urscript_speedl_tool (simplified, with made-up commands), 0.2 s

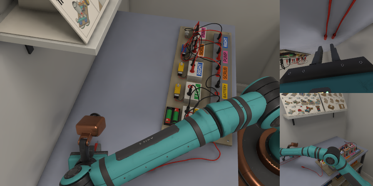R -150 798 405, -3 61 79, -100 0 -4, 25. Camera 852, 0 78 63, 100 0 0

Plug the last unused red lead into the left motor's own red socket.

speedl(in_tool([0.006, 0.001, 0.008, 0.00, 0.00, 0.00]), a=5)
rq_move(197)
